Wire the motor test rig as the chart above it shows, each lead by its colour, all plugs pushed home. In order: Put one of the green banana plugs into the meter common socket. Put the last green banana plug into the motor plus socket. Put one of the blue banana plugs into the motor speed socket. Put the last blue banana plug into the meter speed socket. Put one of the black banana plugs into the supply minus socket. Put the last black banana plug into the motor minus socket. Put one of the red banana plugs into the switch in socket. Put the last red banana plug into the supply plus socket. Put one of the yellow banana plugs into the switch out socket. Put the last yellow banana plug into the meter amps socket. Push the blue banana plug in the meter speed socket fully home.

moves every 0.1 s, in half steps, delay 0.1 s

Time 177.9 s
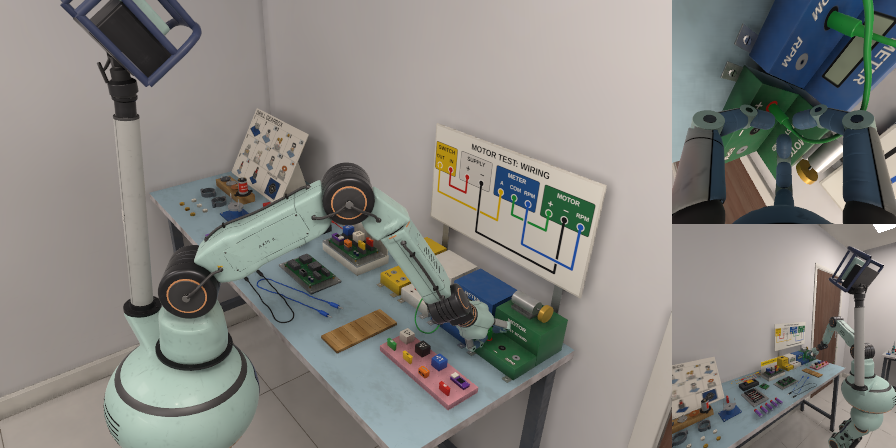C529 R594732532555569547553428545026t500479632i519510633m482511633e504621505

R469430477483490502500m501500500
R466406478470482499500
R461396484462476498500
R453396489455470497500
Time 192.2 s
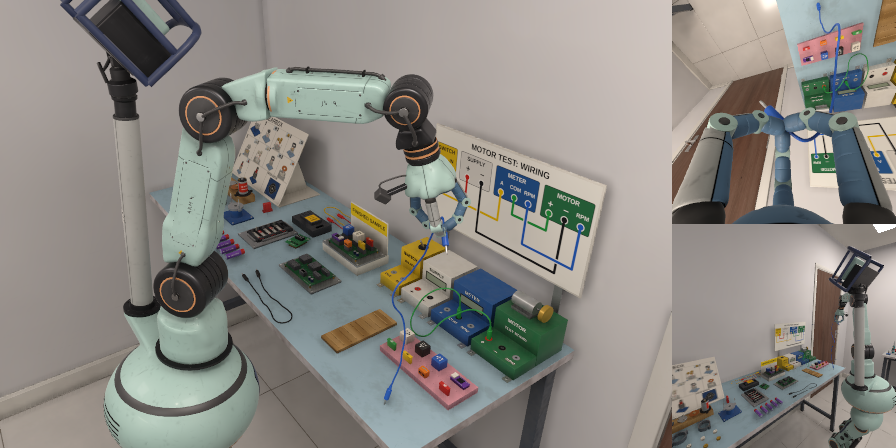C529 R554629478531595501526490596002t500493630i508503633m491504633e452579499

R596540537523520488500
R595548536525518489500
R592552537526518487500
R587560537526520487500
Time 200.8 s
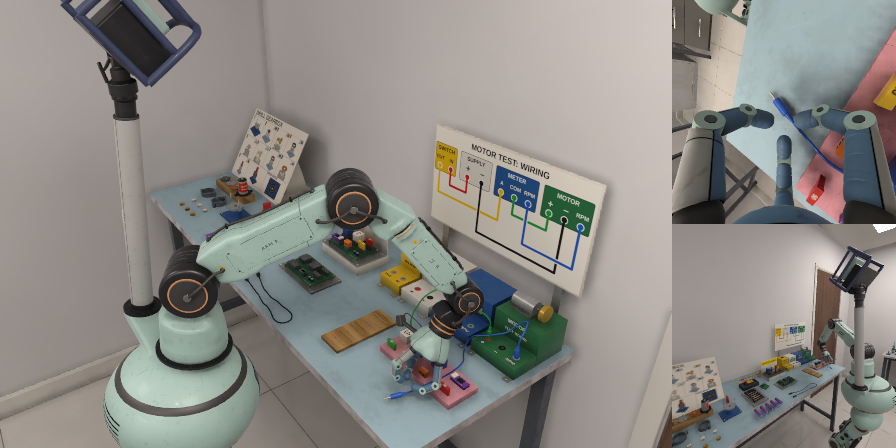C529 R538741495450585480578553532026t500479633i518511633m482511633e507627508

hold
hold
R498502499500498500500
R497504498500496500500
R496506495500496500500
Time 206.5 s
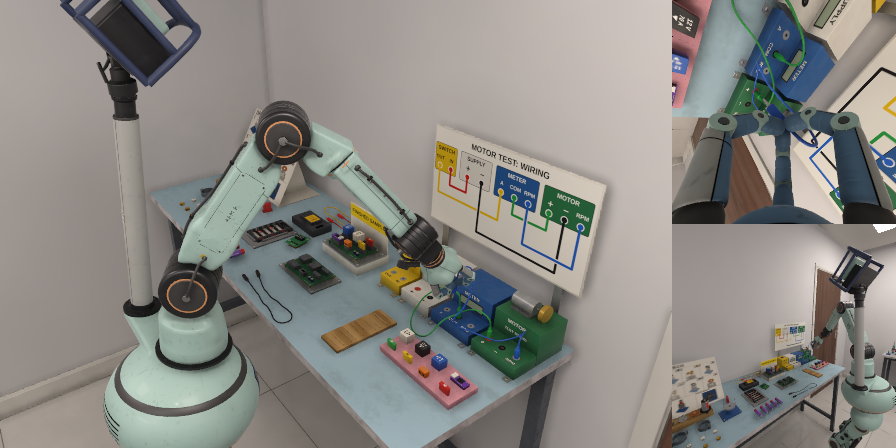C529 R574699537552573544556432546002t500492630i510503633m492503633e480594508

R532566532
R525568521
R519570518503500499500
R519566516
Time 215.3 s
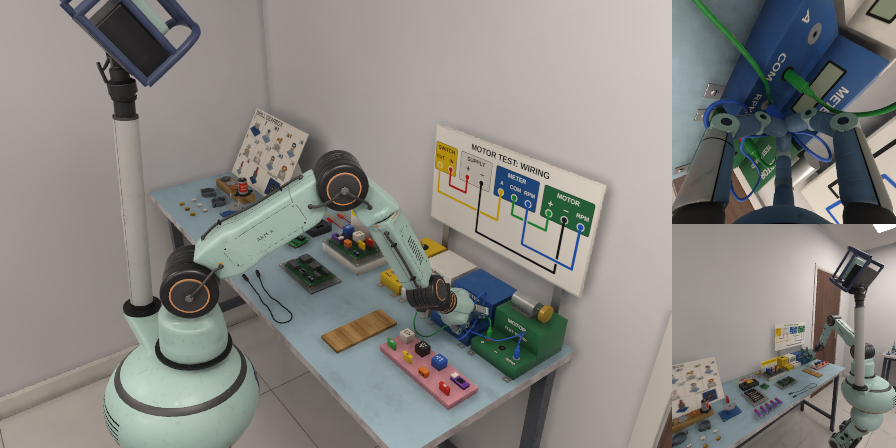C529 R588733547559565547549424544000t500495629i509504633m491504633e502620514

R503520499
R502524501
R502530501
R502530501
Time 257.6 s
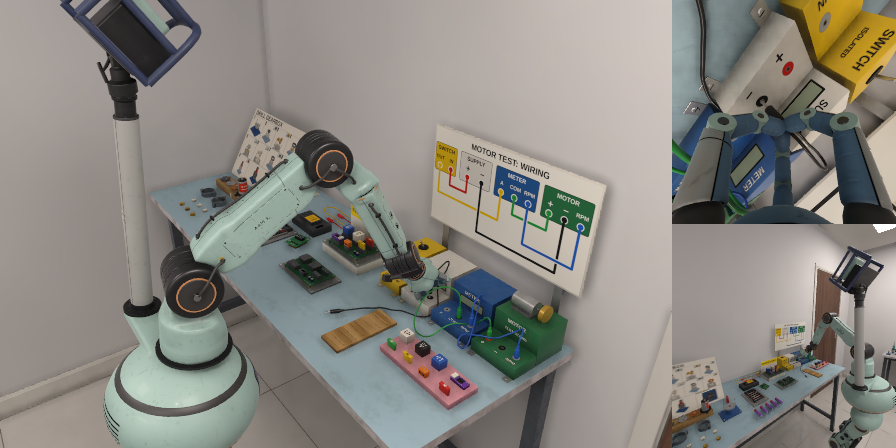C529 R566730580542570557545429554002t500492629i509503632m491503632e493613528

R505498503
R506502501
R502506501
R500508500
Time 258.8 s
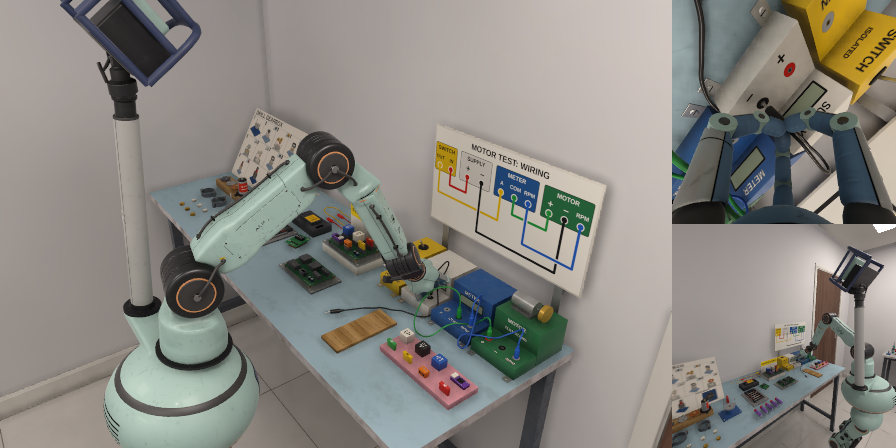C529 R566731580542570557545429554001t500494628i509504632m491504632e494614529

R498506496m522489480
R498510499t500510493
R498512499
R500510500
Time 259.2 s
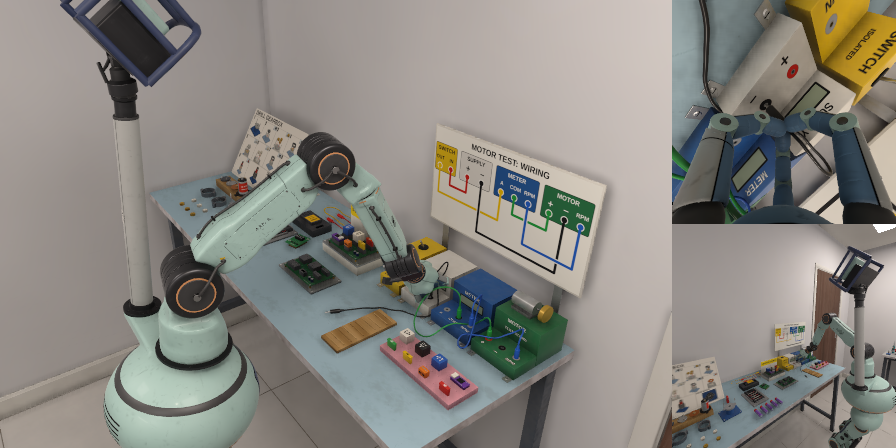C529 R566732580542570558545429554001t500494629i509504633m491504633e495615529

R500514500
R500518500
R498522499
R500524500
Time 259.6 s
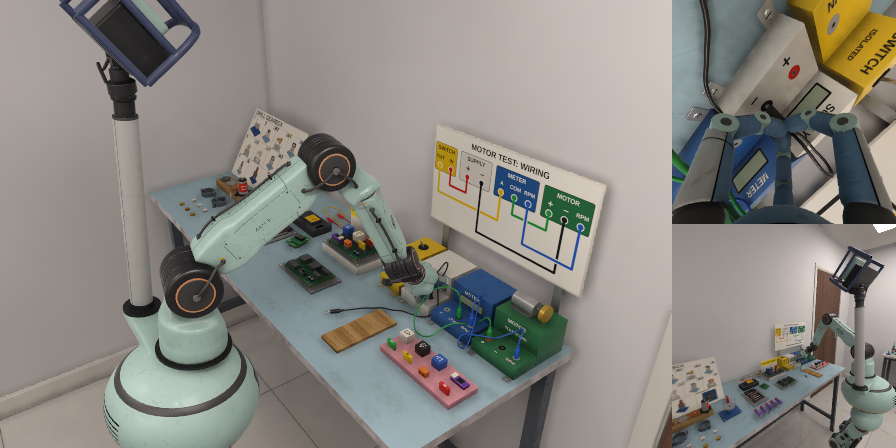C529 R566733580542570558544428554001t500495628i509505633m491504633e495616529

R500526500499500502500
R500524500
R502526501
R501526503
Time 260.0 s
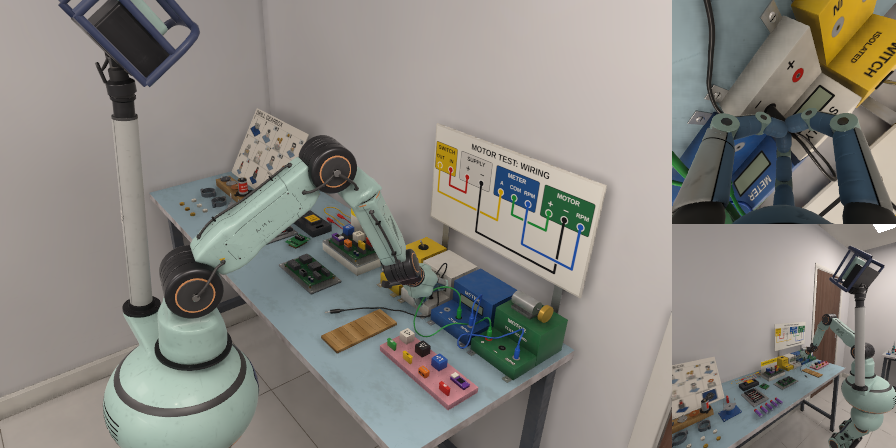C529 R566734579543569558544428554001t500496628i509505633m491505632e496617529

hold
hold
R502514501t500507495i479487481m521488482
R500506500t500500499i488493489m512493490
R500504500t500489503i502501497m498501497
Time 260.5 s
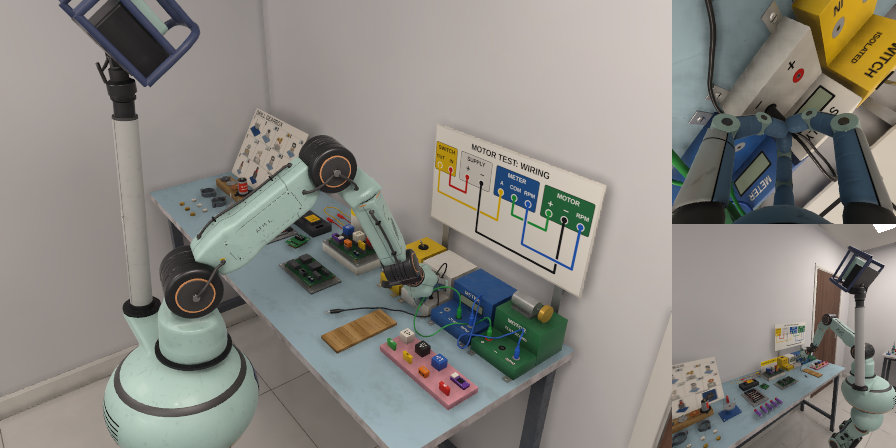C529 R566734579542570558544428554001t500495628i509505633m491505632e495616529

R500504500t500484504i509505500m491506500
R496498495t500484505i510507501m489507501
R493486489m492505502
R484468479499500502500t500498501i503502501m497502501
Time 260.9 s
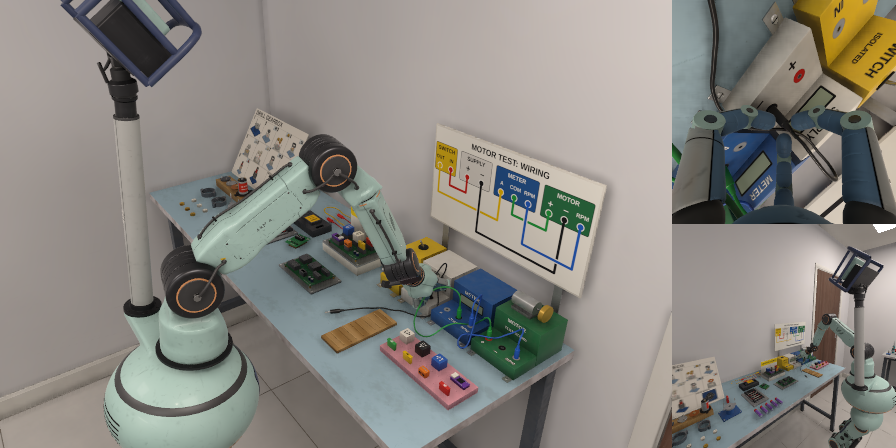C529 R565733578542570558545429554026t500478633i518510632m482510632e495615528

R477452475496500507500
R476444481491502516500
R479440488489506523500
R482438492485506526500
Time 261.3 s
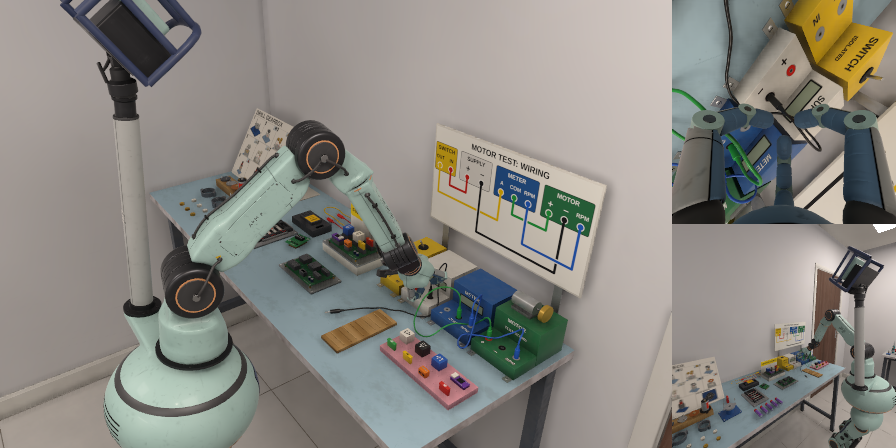C529 R560722574535577553553437557027t500479633i518511633m482511633e487604525

R482440492485506526500
R478444494483508529500
R470448496479510532500
R468450495476510533500
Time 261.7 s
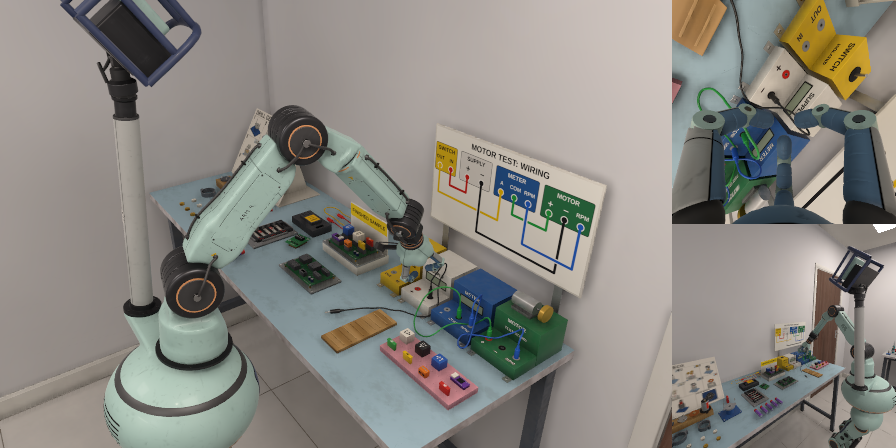C529 R554710572520589541568457560027t500479633i518511633m482511633e479597524

R460458497473510538500
R430484508464516551500
R404514518454520559500
R395542525452520555500
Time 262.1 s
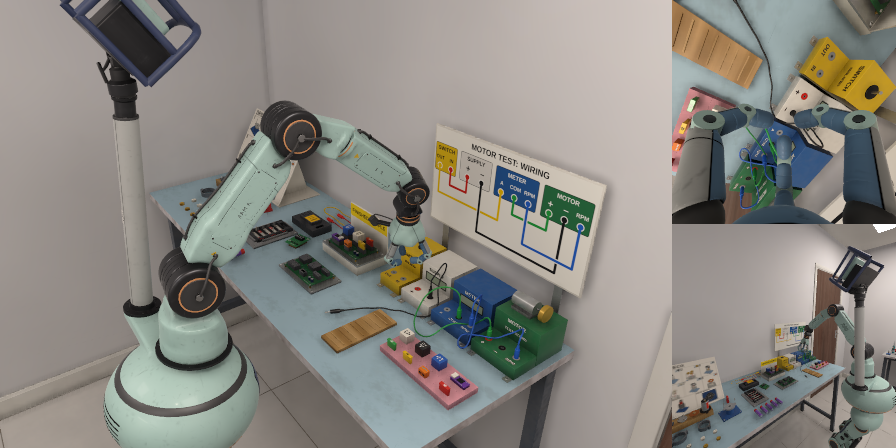C529 R539706573491598516582498557027t500479633i518511633m482511633e478599529

R396562528455518550500
R400572525459516543500
R406576522462514538500
R419578516470510529500
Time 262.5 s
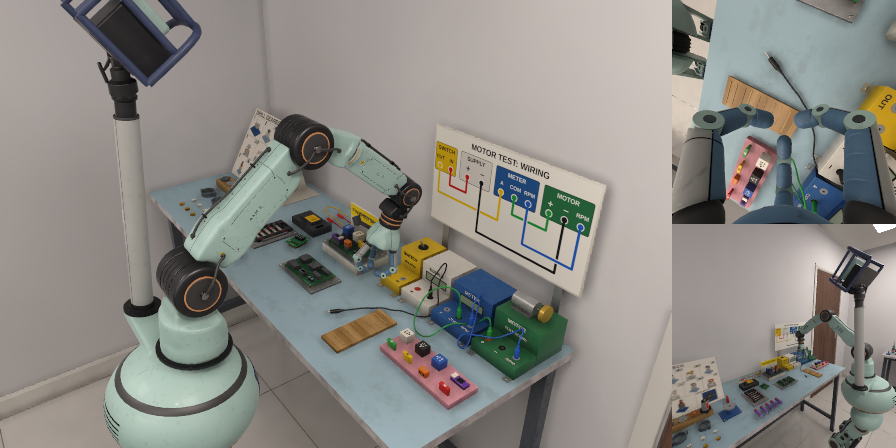C529 R517720577460591489582541540027t500479633i518511633m482511633e484612543

R433582507479506520500
R447582499489502512500
R461574496494502506500
R472556496498502503500
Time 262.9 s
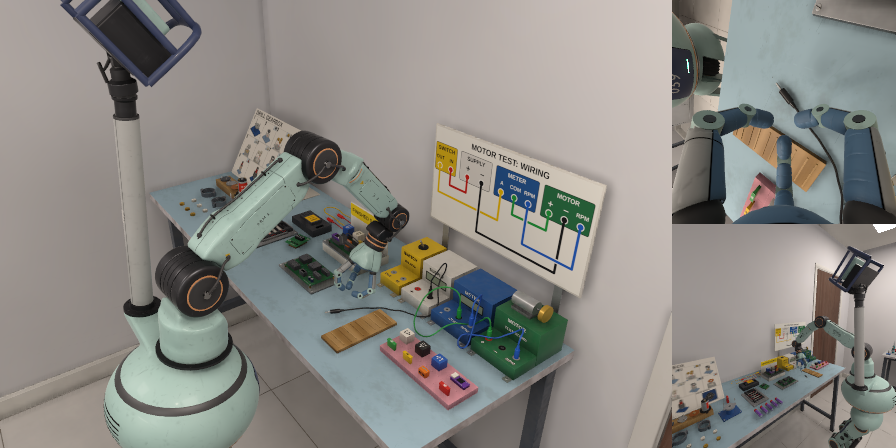C529 R505737577451585480578553532027t500479633i518511633m482511633e487623551

R485534498
R494516499
hold
hold
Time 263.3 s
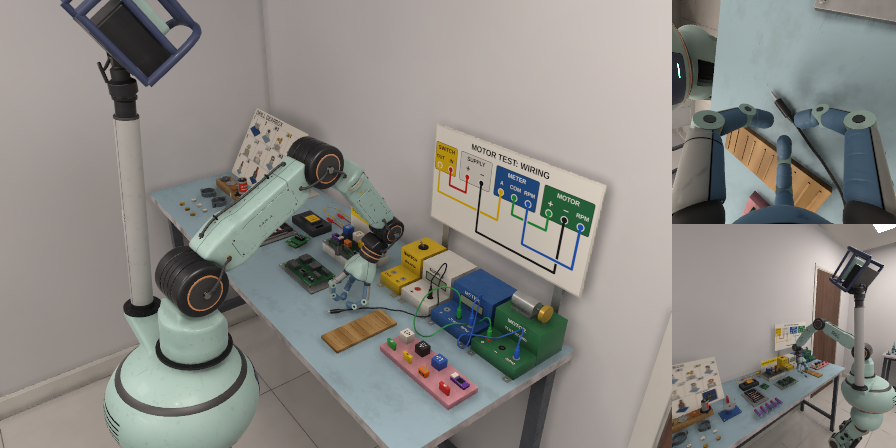C529 R503742577450584480578554531027t500479633i518511633m482511633e488625552

hold
R498502499
R498506496500502500500
R496508495500504500500
R496508495500504500500
R495508497501504498500
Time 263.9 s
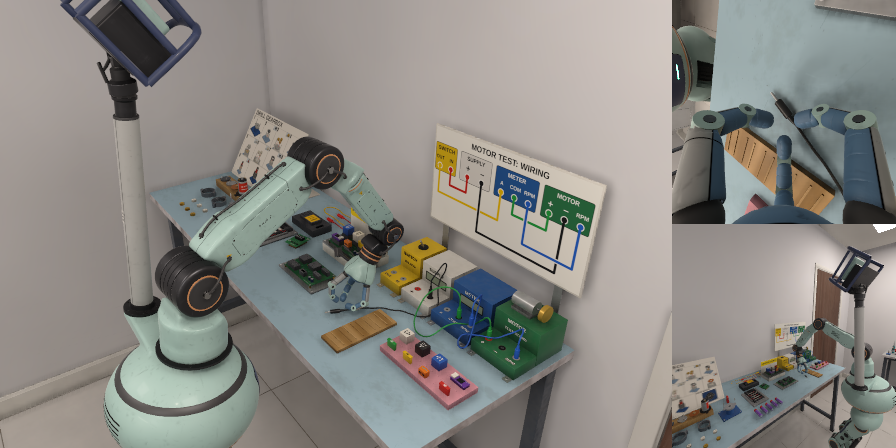C529 R502743576450584481579554530027t500479633i518511633m482511633e488625552

R495508497
R495508497500502500500
R497508498
R497508501
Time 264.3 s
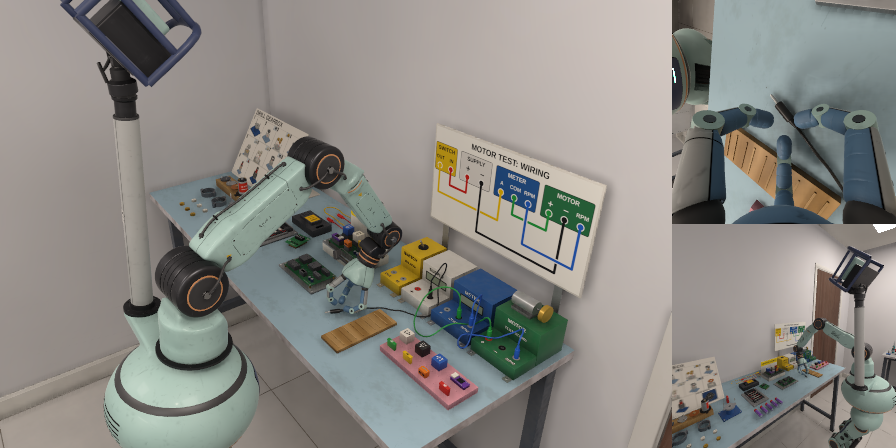C529 R501745576450585482580553529027t500479633i518511633m482511633e488626552

R496508500
R496508500
R496508500
R498508499
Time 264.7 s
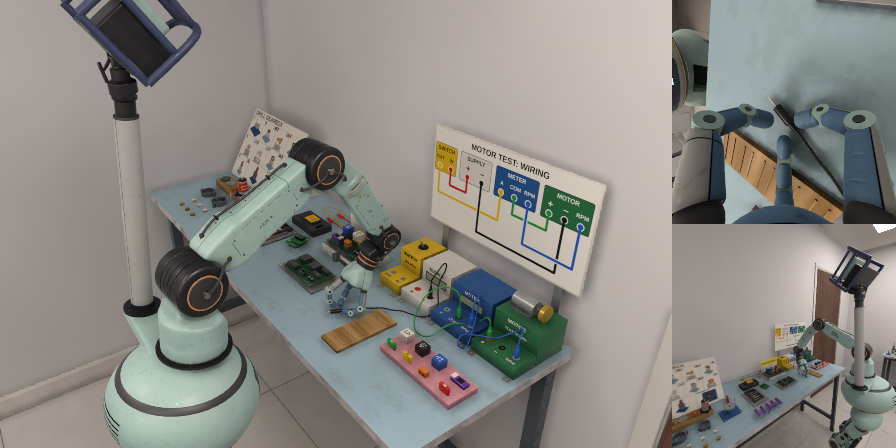C529 R500747576450585482580553529027t500479633i518511633m482511633e489626552

R500508500
R500510500
R500510500
R500508500
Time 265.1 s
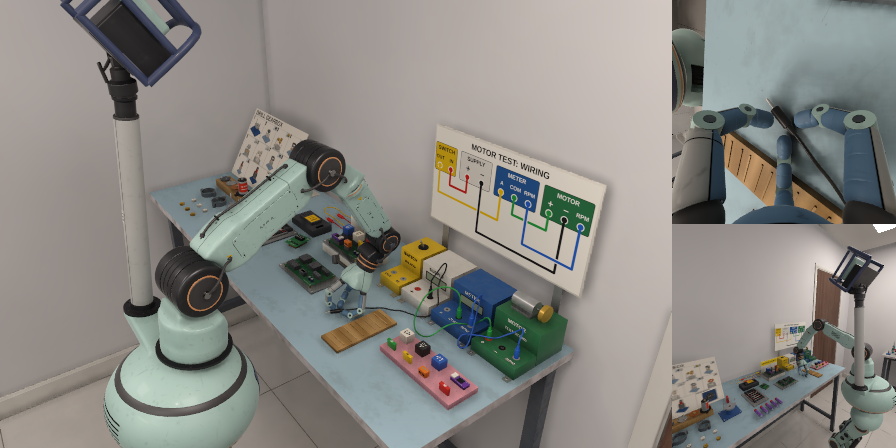C529 R500749576450585482580553529026t500479633i518510633m482510632e489628553

R500498500
R498498499
hold
R500500500
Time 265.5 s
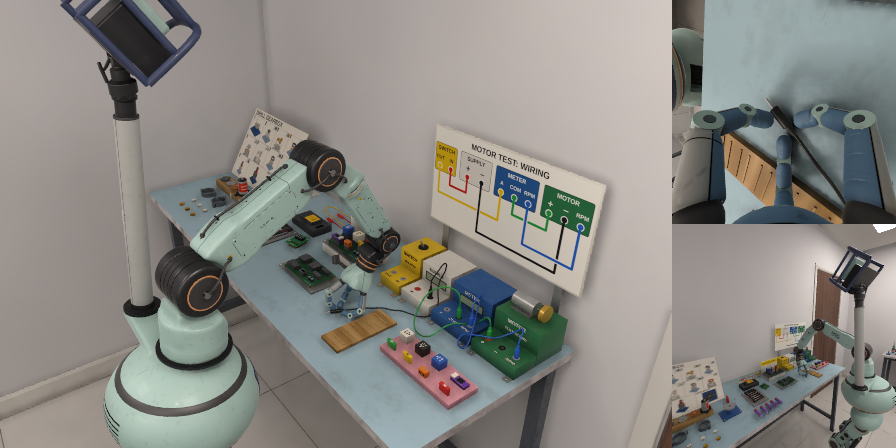C529 R500748576450585482580553529026t500479633i518510633m482511632e489627552

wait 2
Rt500506500i495498500m504498500
R502502501
Rt500506500i495497500m504497500
R500502500t500504500i495497500m504497500
R500504500t500504500i496497500m504498500
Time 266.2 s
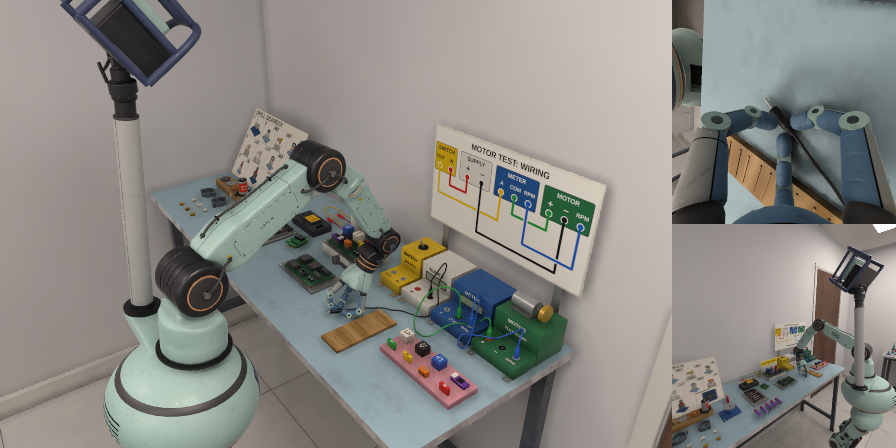C529 R500749576450585482580553529015t500485633i513508633m486508633e489628553

Rt500499500i495497500m504498500
R500504500i500500499m504498500
Rm504498500
Rt500502499i497499498m502499499
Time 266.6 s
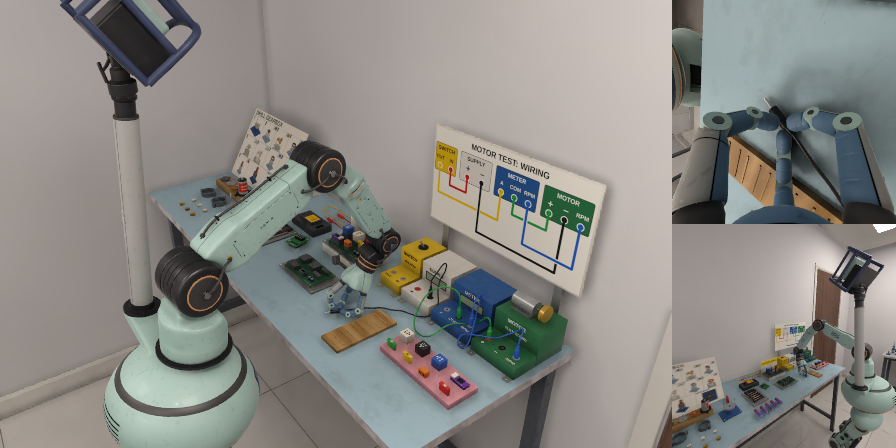C529 R500749576450585482580553529010t500485633i511506633m490506633e489628553

Rt500505498i494497497m503499497
hold
Rt500503499
R501494498m504499497
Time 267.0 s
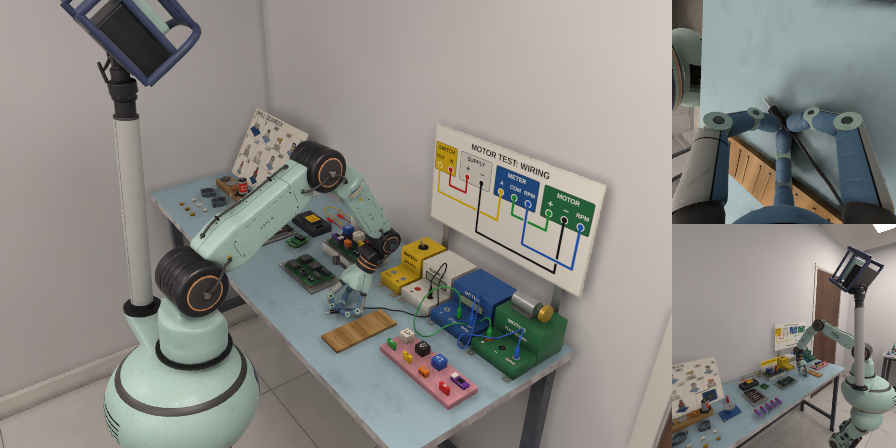C529 R500749576450585482580553529008t500488631i511506633m490505632e489628553

R504480500
R511456502502500497500i495497497m505498496
R515432502504500493500m504498498
R515406502511496485500t500502499i494498497m505498497
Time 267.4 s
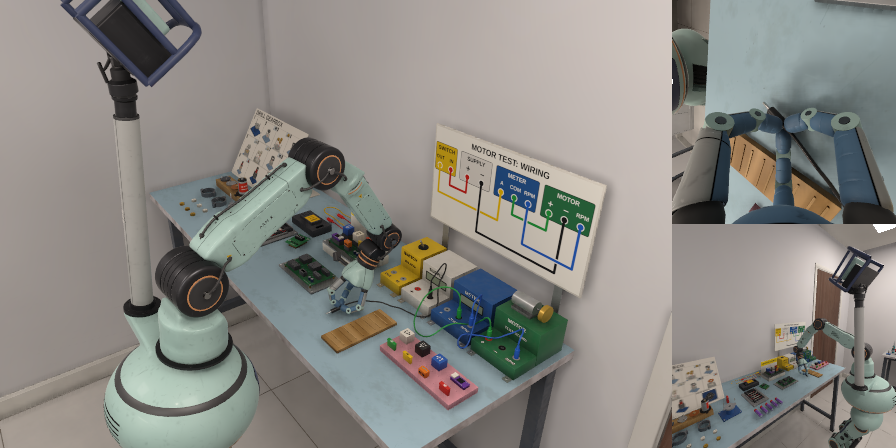C529 R502742576451586483581552529005t500489631i509504632m490505632e487621550

R515390502518494478500
R517382498520494474500m506498497
R522386494521494473500i494498496
R537392484523492469500t500502500
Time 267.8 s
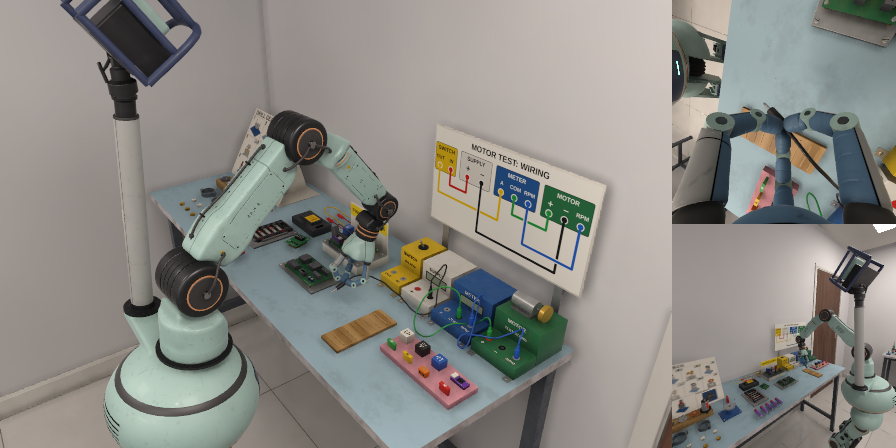C529 R506719576467594493586533538004t500490630i509503632m490505632e473600538

R553406473524492467500
R572432456521492468500i493498496
R584456443521492468500m506497496
R591478435518494469500t500502499m507497495
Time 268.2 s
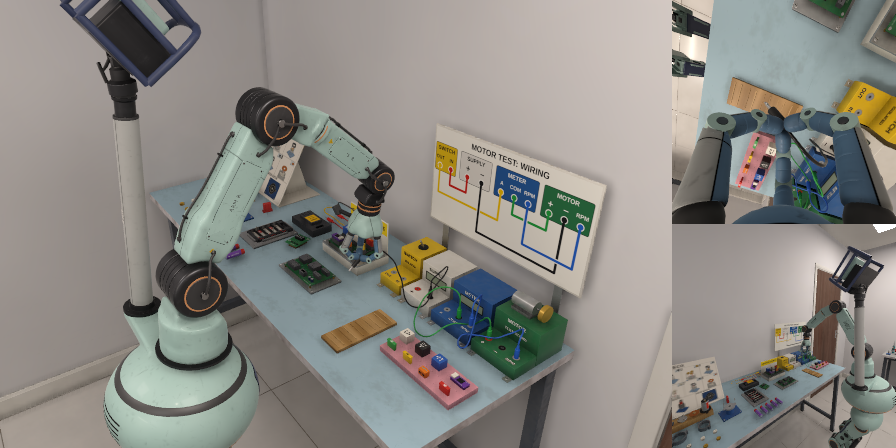C529 R520701569491599509588504546004t500491630i509503633m490505632e464588525

R596490431518494469500i493498496m507498496
R596496431517494471500t500502499i492497495m508498495
R594498430515494470500i491497494m509497495
R594498430515494470500t500503499m509497494
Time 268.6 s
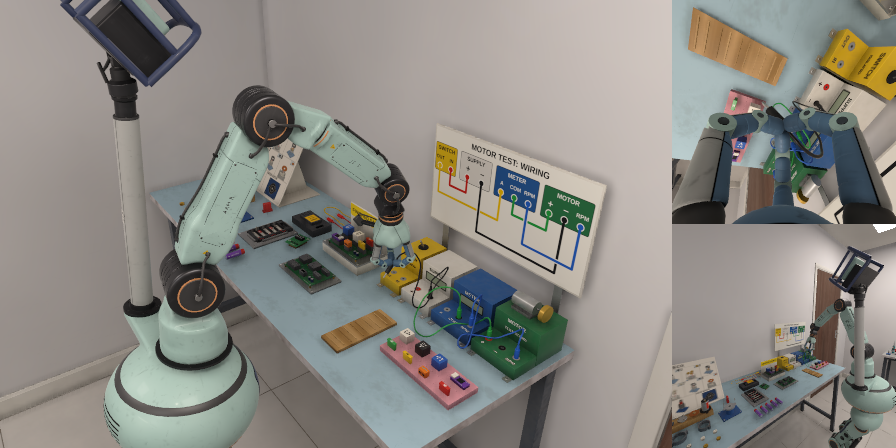C529 R541698555512597522584478549002t500492630i508503633m490504632e466587517

R594498430515494470500
R596498431514496469500i490496494
R594500430514496469500m510496494
R594498430514496469500i490496493
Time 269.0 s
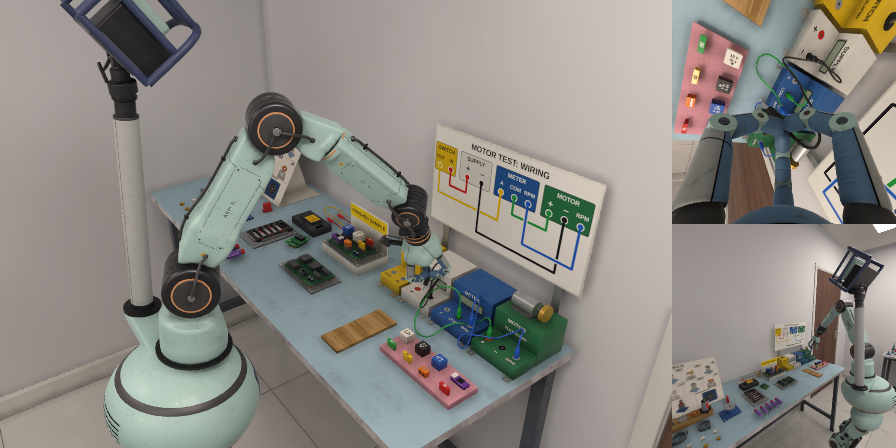C529 R562697540532589534575455549002t500492630i508503633m490504633e473590510

R596500431514496469500t500503498
R595504435514496469500
R592512440513496470500
R577532459510496476500
